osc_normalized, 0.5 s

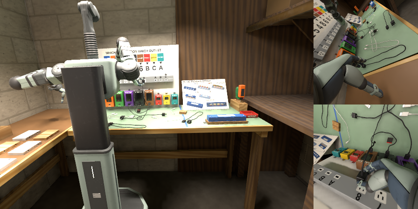R 564 -216 286, 68 -74 0, 0 -1 -100, 19, tips 12 23 104, 19 55 105, 5 56 105, -8 36 47. L 333 382 173, 0 -1 -100, -43 90 -1, 81, tips 13 10 103, 18 -89 104, 3 -90 105, -11 -90 102. Base. Camera -905 -416 447, 97 6 -25, 4 -100 -5

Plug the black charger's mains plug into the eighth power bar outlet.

[0.080, 0.003, 0.014, 0.023, 0.018, -0.027, 0.88, 0.000, 0.000, 0.006, 0.001, 0.007, 0.002, 0.000, 0.000, 0.000, 0.000, 0.000, 0.000, -0.001, 0.000, 0.000, 0.000, 0.000, 0.000, -1.00, 0.000, 0.000, 0.000, 0.000, 0.000, 0.000, 0.000, 0.000, 0.000, 0.000, 0.000, 0.000, 0.000, 0.000, 0.000]
